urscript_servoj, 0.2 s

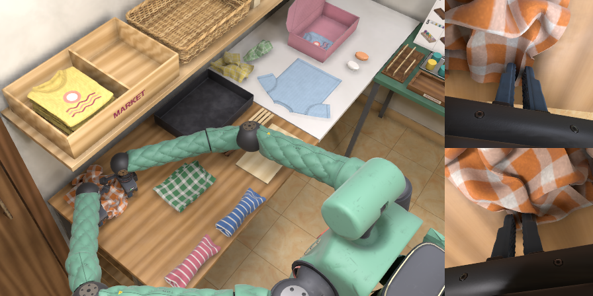R joints 76 1 -91 56 79 -81 -21, 911 177 814, 0 0 -100, 98 -22 0, 11. L joints 85 44 -106 80 90 -70 -54, 893 347 814, 0 0 -100, -100 0 0, 11. Torso joints 696. Base. Camera -25 700 2474, 39 -46 -80, -73 -68 4
servoj([1.3290, 0.0171, -1.5913, 0.9788, 1.3749, -1.4069, -0.3697]) # right
rq_move(230) # right
servoj([1.4881, 0.7654, -1.8539, 1.3898, 1.5638, -1.2205, -0.9361]) # left
rq_move(229) # left
set_torso([0.696])
set_base([0.000, 0.000, 0.0000])

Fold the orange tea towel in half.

servoj([1.3264, 0.0148, -1.5912, 0.9698, 1.3741, -1.4053, -0.3708]) # right
rq_move(238) # right
servoj([1.4850, 0.7619, -1.8555, 1.3841, 1.5615, -1.2191, -0.9372]) # left
rq_move(236) # left
set_base([0.000, 0.000, -0.0002])
